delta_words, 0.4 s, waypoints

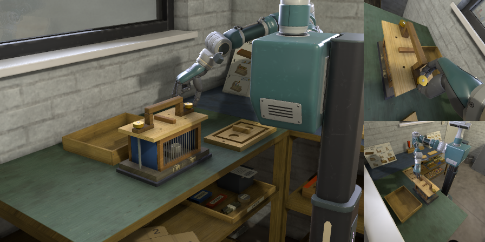R 17 448 1474, 0 100 1, -99 0 -12, 25, tips 16 26 124, 25 65 125, 7 67 125, -10 43 56, -22 42 51. Base. Camera 1486, 0 33 94, 100 1 0

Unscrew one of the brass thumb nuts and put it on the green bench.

R left 1 away 1 cw 16 open 11t499493499i500507500m500507500r500499502l500499501 B499500500
